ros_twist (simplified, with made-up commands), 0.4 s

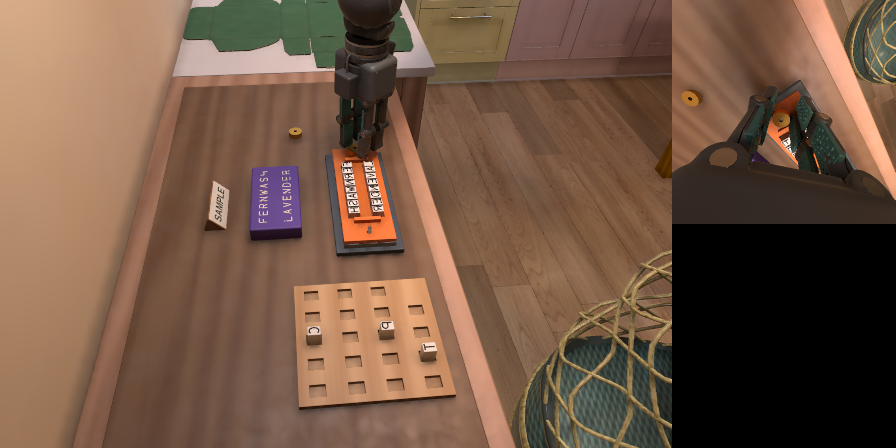R 701 -103 59, 0 0 -100, -79 61 0, 28. Camera 630 606 555, 11 -71 -70, -99 -16 1

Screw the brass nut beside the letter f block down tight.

twist: {linear: {x: 0.010, y: -0.004, z: -0.001}, angular: {x: 0.00, y: 0.00, z: 0.77}}
gripper: {position: 0.028}
